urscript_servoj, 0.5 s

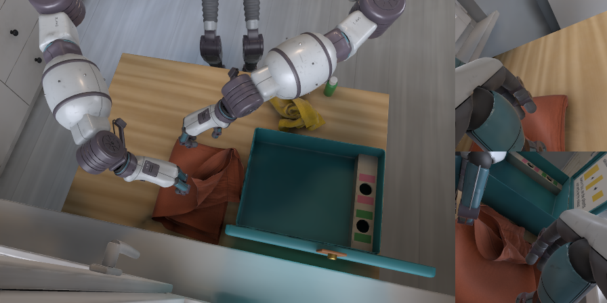R joints 114 33 -92 58 121 -62 -62, 916 -175 889, 1 0 -100, 23 97 0, 46, tips 21 25 153, 30 91 155, 6 91 154. L joints 106 28 -82 88 91 -56 -22, 770 -75 889, 1 0 -100, -22 98 0, 46, tips 21 -25 153, 30 -91 154, 6 -91 154. Torso joints 407. Camera 1217 38 1873, -37 -4 -93, 0 100 -4
servoj([1.9861, 0.5813, -1.6053, 1.0132, 2.1102, -1.0801, -1.0809]) # right
rq_move(156) # right
set_thumb([0.021, 0.025, 0.153]) # right
set_index([0.030, 0.091, 0.155]) # right
set_middle([0.006, 0.091, 0.154]) # right
servoj([1.8525, 0.4857, -1.4348, 1.5339, 1.5847, -0.9749, -0.3858]) # left
rq_move(157) # left
set_thumb([0.021, -0.025, 0.153]) # left
set_index([0.030, -0.091, 0.154]) # left
set_middle([0.006, -0.091, 0.154]) # left
set_torso([0.407])

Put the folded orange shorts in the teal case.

servoj([1.9814, 0.5753, -1.6014, 0.9897, 2.1135, -1.0889, -1.0977]) # right
rq_move(157) # right
set_middle([0.006, 0.092, 0.154]) # right
servoj([1.8833, 0.5088, -1.5012, 1.6627, 1.2681, -0.9095, 0.1922]) # left
rq_move(156) # left
set_thumb([0.022, -0.025, 0.153]) # left
